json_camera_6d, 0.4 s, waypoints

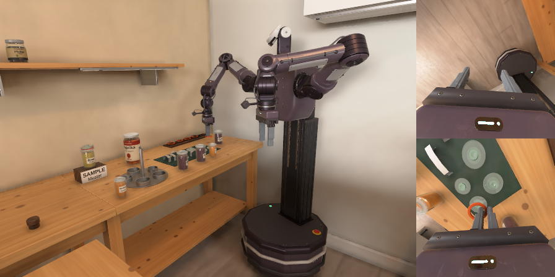R -2 -27 1690, 3 97 25, -28 -23 93, 8. L 225 6 991, 4 97 25, -16 -24 96, 73. Base. Camera 494, -3 -97 -25
{"right": {"position": [-0.002, -0.027, 1.690], "rotation": [-0.959, 0.095, -0.269, -0.284, -0.233, 0.930], "gripper": 0.008}, "left": {"position": [0.225, 0.006, 0.991], "rotation": [-0.985, 0.080, -0.150, -0.165, -0.239, 0.957], "gripper": 0.073}, "base": [0.000, 0.000, 0.000]}

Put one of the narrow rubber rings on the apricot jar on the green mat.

{"right": {"position": [0.007, -0.015, 1.599], "rotation": [-0.856, 0.153, -0.494, -0.516, -0.195, 0.834], "gripper": 0.000}, "left": {"position": [0.225, 0.006, 0.991], "rotation": [-0.985, 0.079, -0.150, -0.165, -0.239, 0.957], "gripper": 0.073}, "base": [0.000, 0.000, 0.000]}
